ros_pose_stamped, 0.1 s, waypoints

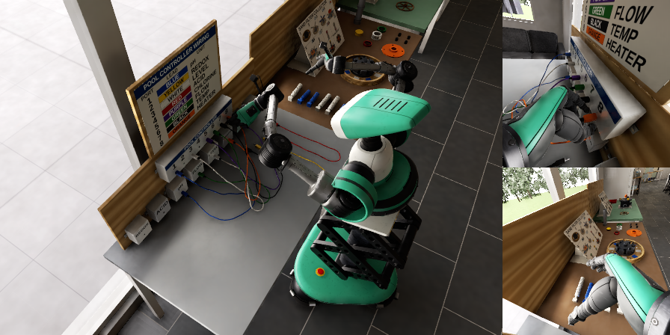R 495 -399 264, 70 1 -71, 1 -100 0, 96, tips 15 -12 123, 21 106 124, 4 106 125, -13 107 122, -28 104 102. L 664 42 210, 71 0 -71, 0 -100 0, 13, tips 15 -27 124, 15 -67 125, 6 -44 70, -10 -41 62, -22 -41 55. Base. Camera -14 975 1353, 32 -52 -79, -85 -53 0
right_pose: {position: {x: 0.4946, y: -0.3993, z: 0.2635}, orientation: {x: -0.925, y: -0.002, z: -0.381, w: 0.003}}
right_gripper: {position: 0.0960}
right_thumb: {thumb_x: 0.0150, thumb_y: -0.0121, thumb_z: 0.1230}
right_index: {index_x: 0.0211, index_y: 0.1057, index_z: 0.1242}
right_middle: {middle_x: 0.0040, middle_y: 0.1064, middle_z: 0.1253}
right_ring: {ring_x: -0.0125, ring_y: 0.1068, ring_z: 0.1216}
right_little: {little_x: -0.0282, little_y: 0.1044, little_z: 0.1022}
left_pose: {position: {x: 0.6638, y: 0.0422, z: 0.2102}, orientation: {x: 0.924, y: 0.000, z: 0.383, w: 0.001}}
left_gripper: {position: 0.0129}
left_thumb: {thumb_x: 0.0149, thumb_y: -0.0274, thumb_z: 0.1242}
left_index: {index_x: 0.0155, index_y: -0.0668, index_z: 0.1253}
left_middle: {middle_x: 0.0064, middle_y: -0.0436, middle_z: 0.0697}
left_ring: {ring_x: -0.0100, ring_y: -0.0405, ring_z: 0.0616}
left_little: {little_x: -0.0223, little_y: -0.0405, little_z: 0.0545}
base: {forward: 0.0000, left: 0.0000, turn_left: 0.000}

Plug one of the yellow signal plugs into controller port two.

right_pose: {position: {x: 0.4944, y: -0.3997, z: 0.2639}, orientation: {x: -0.925, y: -0.001, z: -0.379, w: 0.001}}
right_thumb: {thumb_x: 0.0149, thumb_y: -0.0120, thumb_z: 0.1231}
right_index: {index_x: 0.0211, index_y: 0.1056, index_z: 0.1243}
right_middle: {middle_x: 0.0039, middle_y: 0.1063, middle_z: 0.1253}
right_ring: {ring_x: -0.0126, ring_y: 0.1067, ring_z: 0.1216}
right_little: {little_x: -0.0282, little_y: 0.1043, little_z: 0.1022}
left_pose: {position: {x: 0.6556, y: 0.0426, z: 0.2177}, orientation: {x: 0.924, y: 0.000, z: 0.383, w: 0.001}}
left_gripper: {position: 0.0126}
left_thumb: {thumb_x: 0.0152, thumb_y: -0.0277, thumb_z: 0.1243}
left_index: {index_x: 0.0153, index_y: -0.0672, index_z: 0.1260}
left_middle: {middle_x: 0.0065, middle_y: -0.0438, middle_z: 0.0723}
left_ring: {ring_x: -0.0100, ring_y: -0.0405, ring_z: 0.0636}
left_little: {little_x: -0.0210, little_y: -0.0387, little_z: 0.0597}
base: {forward: 0.0001, left: -0.0001, turn_left: 0.000}
